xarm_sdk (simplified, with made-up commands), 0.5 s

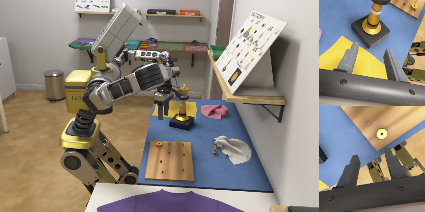R 331 -87 162, -1 0 -100, -47 -88 0, 46. L 400 274 174, 23 -73 -64, -96 -29 0, 47. Base. Camera 284 -1310 751, 2 91 -41, 100 -1 2
right.set_servo_cartesian([330.8, -87.0, 161.5, 179.8, 0.3, -28.0])
right.set_gripper_position(357)
left.set_servo_cartesian([399.9, 273.8, 173.8, -179.9, -50.0, -73.0])
left.set_gripper_position(363)
base.move(0.0, 0.0, 0.0)

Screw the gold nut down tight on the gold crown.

right.set_servo_cartesian([315.3, -114.6, 80.9, 179.9, 0.2, -38.7])
right.set_gripper_position(334)
left.set_servo_cartesian([400.1, 273.7, 173.8, -179.9, -50.0, -73.0])
